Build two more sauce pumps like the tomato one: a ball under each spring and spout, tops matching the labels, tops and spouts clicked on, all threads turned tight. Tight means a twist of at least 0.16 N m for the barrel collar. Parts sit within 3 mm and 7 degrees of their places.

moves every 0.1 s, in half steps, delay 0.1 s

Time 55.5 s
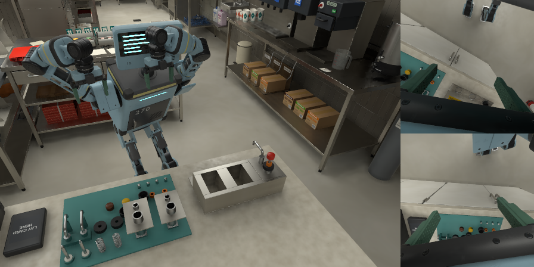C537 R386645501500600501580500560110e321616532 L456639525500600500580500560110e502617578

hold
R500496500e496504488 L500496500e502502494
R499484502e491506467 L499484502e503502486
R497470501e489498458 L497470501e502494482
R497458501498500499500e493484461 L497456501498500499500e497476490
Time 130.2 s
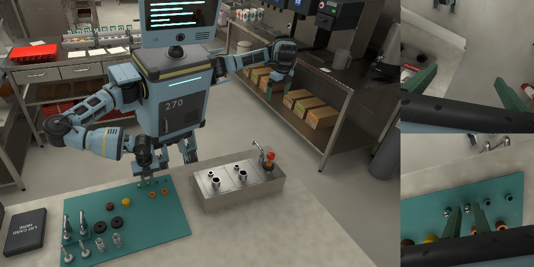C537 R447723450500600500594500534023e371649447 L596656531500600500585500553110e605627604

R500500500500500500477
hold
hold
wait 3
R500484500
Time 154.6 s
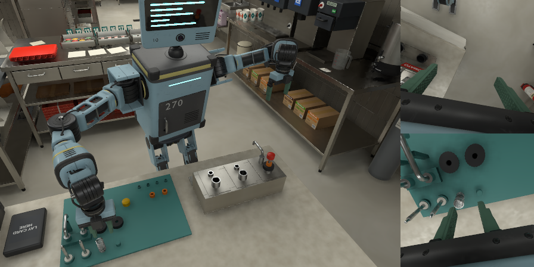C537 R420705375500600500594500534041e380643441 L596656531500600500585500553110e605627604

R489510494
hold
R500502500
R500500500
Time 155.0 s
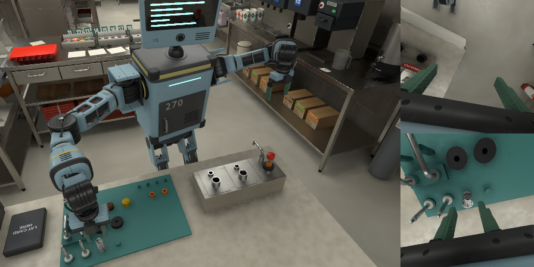C537 R418706374500600500594500534041e380644441 L596656531500600500585500553110e605627604

hold
hold
R500520500500500500494
R500540500
R500542500
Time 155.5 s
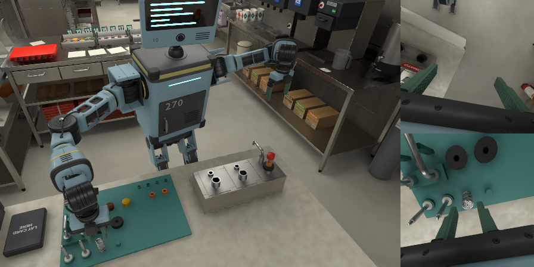C537 R418711374500600500594500534035e381645441 L596656531500600500585500553110e605627604

R503530499
R502516501
hold
hold
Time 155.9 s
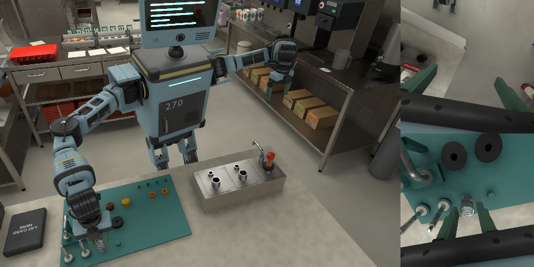C537 R418715374500600500594500534035e381647441 L596656531500600500585500553110e605627604

R498500499
R498500499500500500465
hold
hold
hold
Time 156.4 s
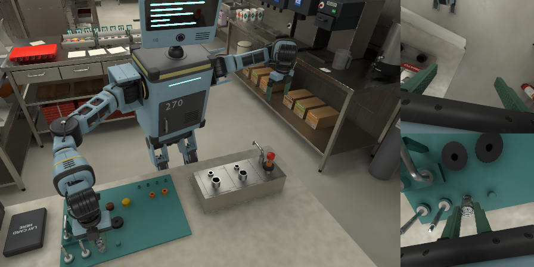C537 R418715374500600500594500534024e381647441 L596656531500600500585500553110e605627604

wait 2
R500478500
R505456504
R534452518e497476501
R564460535
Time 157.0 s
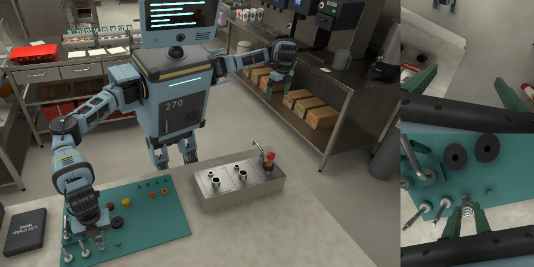C537 R419709375500600500594500534024e380644441 L596656531500600500585500553110e605627604

R582462544
R589466548
R593466550
R593466550
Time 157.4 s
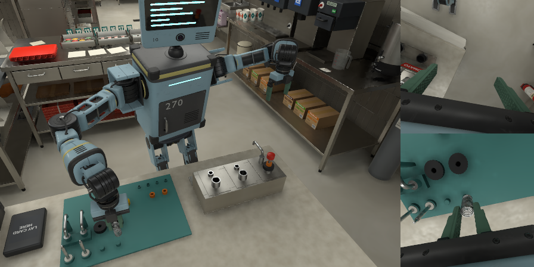C537 R437701384500600499594501534024e384642440 L596656531500600500585500553110e605627604

R593468550e535484485
R591470549e542482483
R591470549e547486483
R593470550e553488483
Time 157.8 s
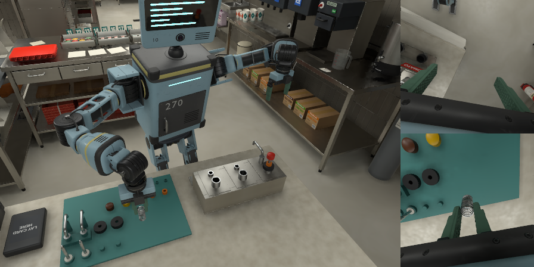C537 R457694396500600500594501534024e393638436 L596656531500600500585500553110e605627604

R592472552e558488485
R593470550e562484486
R593472550
R592476552
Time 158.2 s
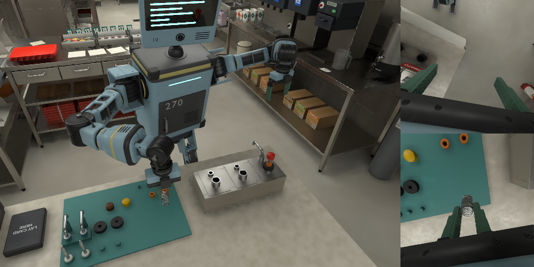C537 R478687407500600500594500534024e407636433 L596656531500600500585500553110e605627603

R595470550
R595474550
R593478550e583482504
R593478550e584480509
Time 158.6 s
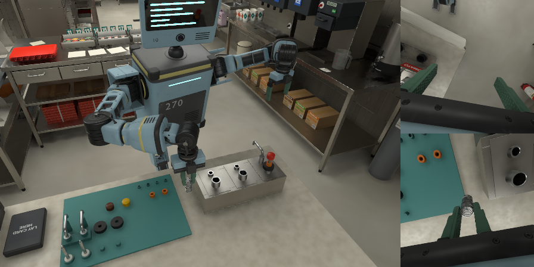C537 R498682418500600500594500534024e424633432 L596656531500600500585500553110e605627604

R587482548e581484512
R576490542
R557492531
R537500522
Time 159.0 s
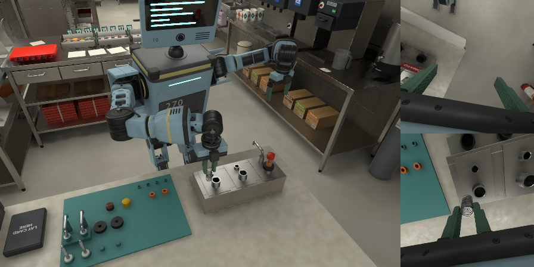C537 R516678428499600500594500534024e440630435 L596656531500600500585500553110e605627604

R519506511
R508506503
hold
hold
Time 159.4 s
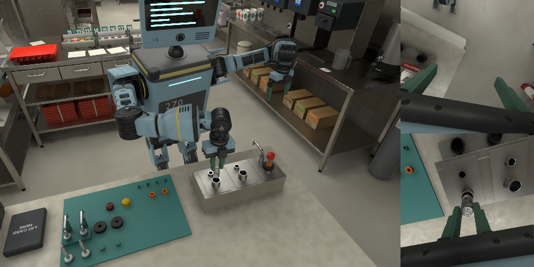C537 R520679430500600500594500534024e443631436 L596656531500600500585500553110e605627604

R500500500
hold
R500502500
R501514498
R501530498
R501540498
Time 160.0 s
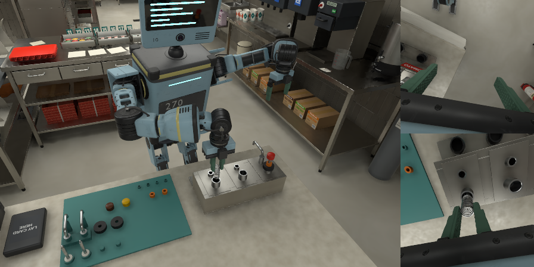C537 R520681430500600500594500534024e443633435 L596656531500600500585500553110e605627604

R500540500
R500538500
R500534500
R500526500
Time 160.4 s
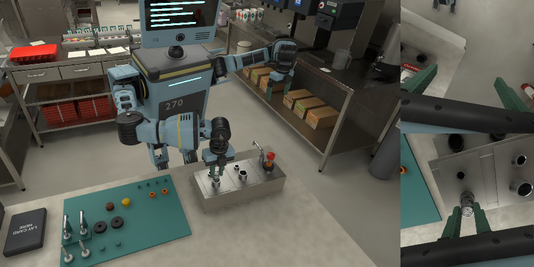C537 R520690430500600500594500534024e443637435 L596656531500600500585500553110e605627604

R498520499e498502499
R500510500
R500502500
hold
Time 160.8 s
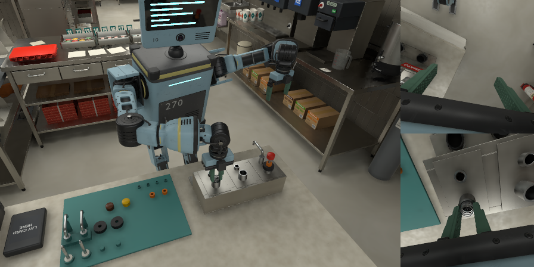C537 R520693430500600500594500534024e442637435 L596656531500600500585500553110e605627604

hold
R500500500500500500512
hold
hold
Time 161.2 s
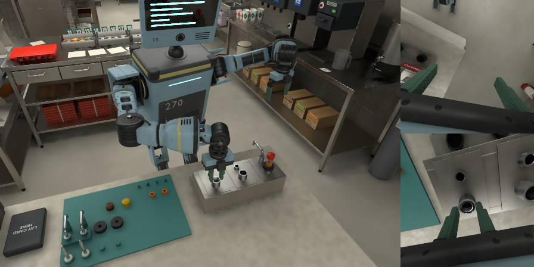C537 R520694430500600500594500534036e442637435 L596656531500600500585500553110e605627604

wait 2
R500496500
R499492497
R484488490
R464484481
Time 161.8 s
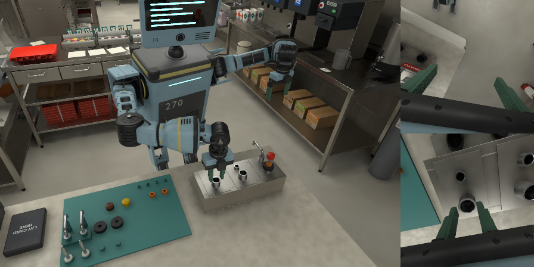C537 R519692430500600500594500534036e441637435 L596656531500600500585500553110e605627604

R439486470
R421490459
R412494454
R409496453e417496494
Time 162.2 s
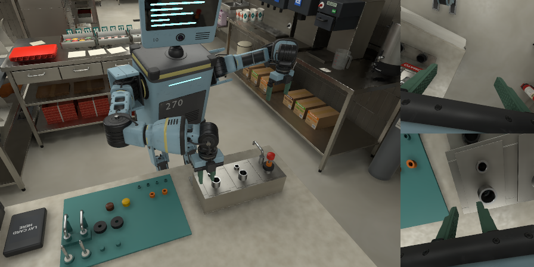C537 R505690422500600500594500534036e426637432 L596656531500600500585500553110e605627604

R409498453e418494498
R409498453e422498504
R409500453e425502507
R409502453
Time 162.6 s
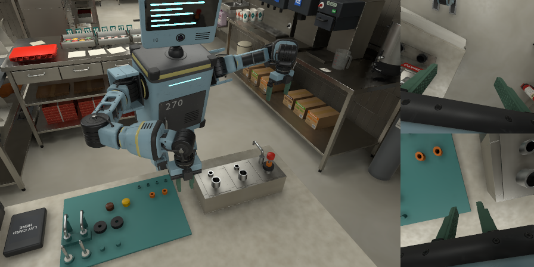C537 R485689412500600500594500534036e408636433 L596656531500600499585500553110e605627604

R409506453
R409502451
R409502451
R409504453
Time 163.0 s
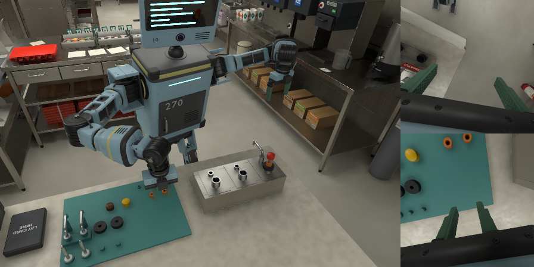C537 R465690401500600500594500534036e394638436 L596656531500600500585500553110e605627604

R409506453e449498518
R409508453
R409506453
R409506453
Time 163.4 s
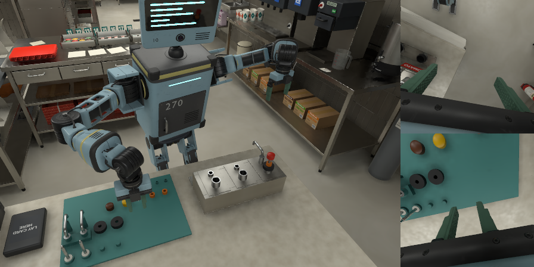C537 R445691390500600500594500534036e384638440 L596656531500600500585500553110e605627604

R409510453
R409510453
R409512453e484500509
R410514453e489498507
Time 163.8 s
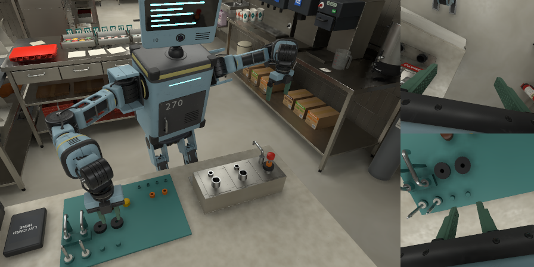C537 R425693380500600500594500534036e379640442 L596656531500600500585500553110e605627604

R420514457
R432518463
R452514474
R470512483
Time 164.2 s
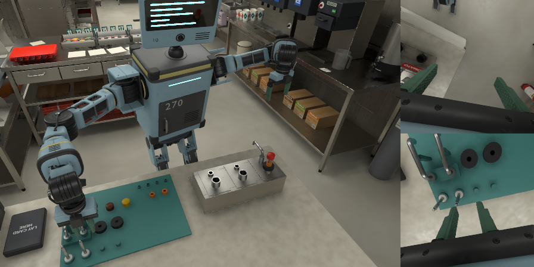C537 R408697371500600500594500534036e378641442 L596656531500600500585500553110e605627604

R486510491
R495508496
hold
hold
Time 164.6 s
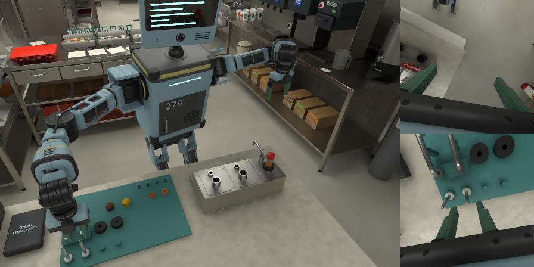C537 R405699369500600500594500534036e379641442 L596656531500600500585500553110e605627604

hold
R500524500500500500484
R500548500
R499562502
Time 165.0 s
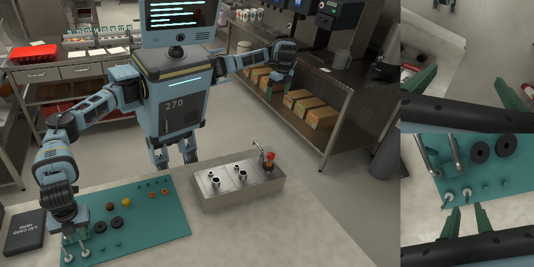C537 R405704369500600500594500534020e379643442 L596656531500600500585500553110e605627604

R500560500
R500550500
R500534500
R500516500
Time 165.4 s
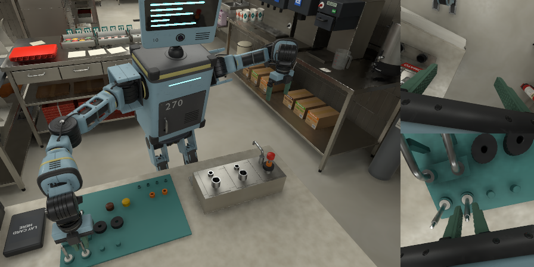C537 R405715369500600500594500534020e380647441 L596656531500600500585500553110e605627604

hold
R500502500
hold
R500500500
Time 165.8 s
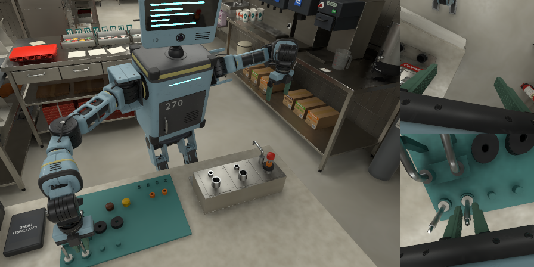C537 R405716369500600500594500534020e381647441 L596656531500600500585500553110e605627604

hold
R500500500500500500480
hold
R500500500
hold
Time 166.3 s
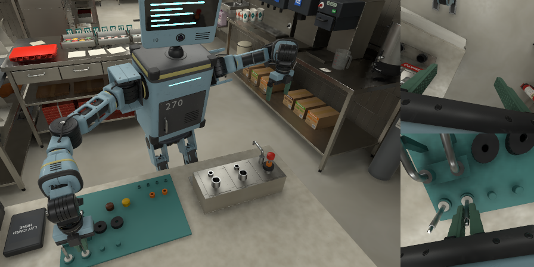C537 R405715369500600500594500534009e381647441 L596656531500600500585500553110e605627604

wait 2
R500478500
R505454504
R529444514e490472505
R556448528
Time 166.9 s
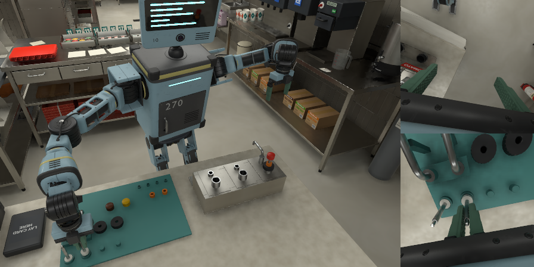C537 R406709370500600500594500534009e379644442 L596656531500600500585500553110e605627604

R576454537
R587460541
R590466545
R592468545
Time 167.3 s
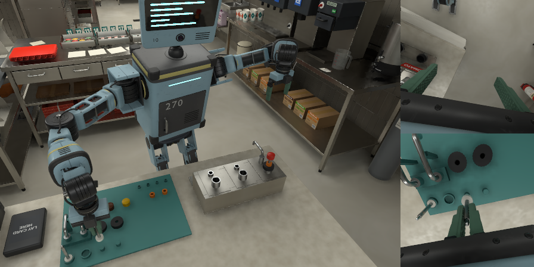C537 R423699378500600500594501534009e379641442 L596656531500600500585500553110e605627604

R592470545e526486488
R594472546e531484485
R594474546e538488482
R594478546e543492481
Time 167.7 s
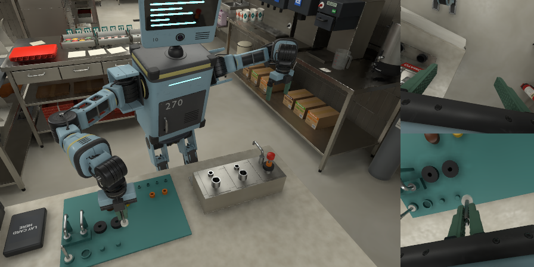C537 R444693388500600500594500534009e386639438 L596656531500600500585500553110e605627604

R595474544e547488483
R594476546e553488483
R594478546e559490483
R594478546e563488484
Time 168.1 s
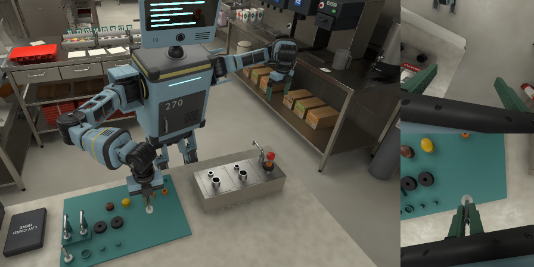C537 R464688399500600500594500534009e398636435 L596656531500600500585500553110e605627604

R594480546e567488485
R596480547e572488489
R596480547e577488493
R596482547e580488496
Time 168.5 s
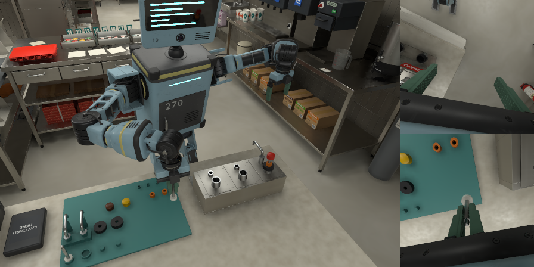C537 R485683409500600500594500534009e414633432 L596656531500600500585500553110e605627604

R594484546e581490499
R594484546e583490504
R596482547e587488512
R596484547e590488517
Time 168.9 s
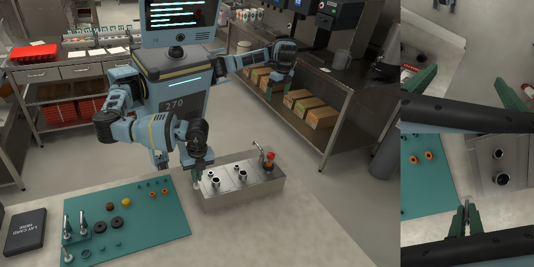C537 R506680419500600500594500534009e432631433 L596656531500600500585500553110e605627604

R596488547e590490521
R594490546e592494528
R596490547e591494537
R594492546e593494544
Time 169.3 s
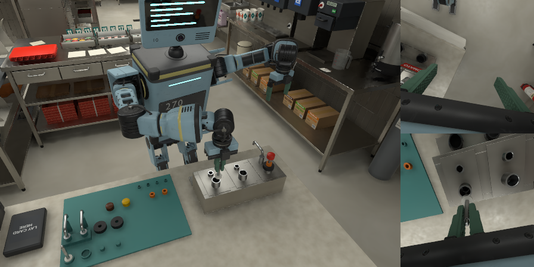C537 R527677430500600500594500534009e453629440 L596656531500600500585500553110e605627604

R588502544e588500546
R578504538e577502546
R556510528
R534512516
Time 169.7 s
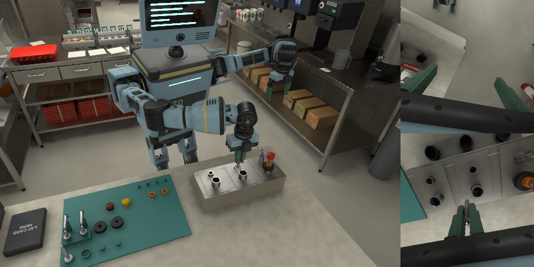C537 R545677439499600500594500534009e470629450 L596656531500600500585500553110e605627604

R515510505
R504506501
R502504501
hold
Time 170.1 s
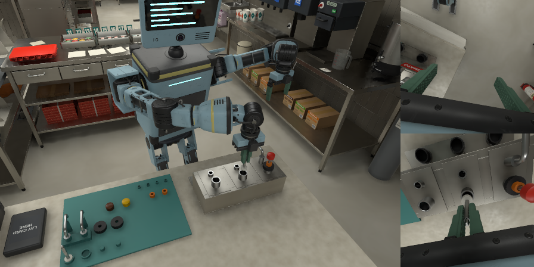C537 R548679441500600500594500534009e472631451 L596656531500600500585500553110e605627604

R500500500
hold
hold
hold
R500518500
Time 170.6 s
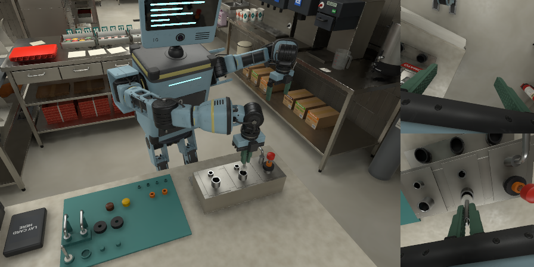C537 R548679441500600500594500534009e472631451 L596656531500600500585500553110e605627604

R500536500
R500546500
R498542499
R498536499
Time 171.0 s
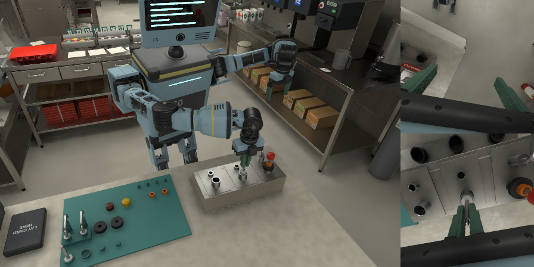C537 R548687441500600500594500534009e471635450 L596656531500600500585500553110e605627604

R500526500
R500514500
R500506500
hold
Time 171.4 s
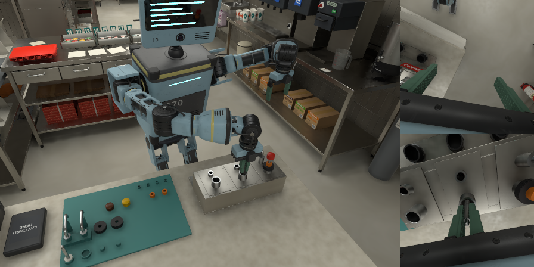C537 R548692441500600500594500534009e471638450 L596656531500600500585500553110e605627604

hold
R500500500500500500517
hold
hold
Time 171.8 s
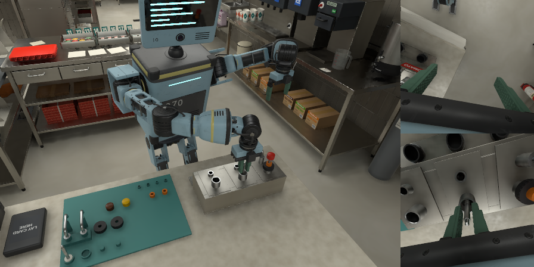C537 R548692441500600500594500534026e471638450 L596656531500600500585500553110e605627604

hold
R500496500
R500480500
R500462500
R500444500e502464505
